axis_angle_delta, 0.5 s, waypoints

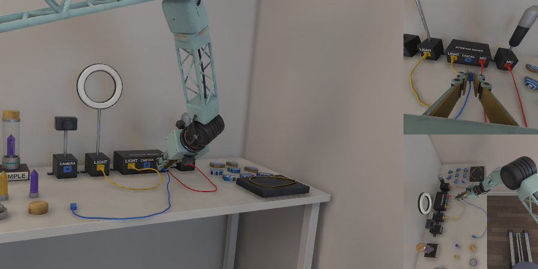R 760 778 70, 0 83 -55, 100 0 0, 16. Base. Camera 122 -573 447, 50 85 -17, 87 -49 8

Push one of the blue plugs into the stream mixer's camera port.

position: -1.8 5.9 -1.4; rotation: 0.98 -0.06 -0.19 0.3; gripper: 0.0
base: 0.0 0.0 0.1
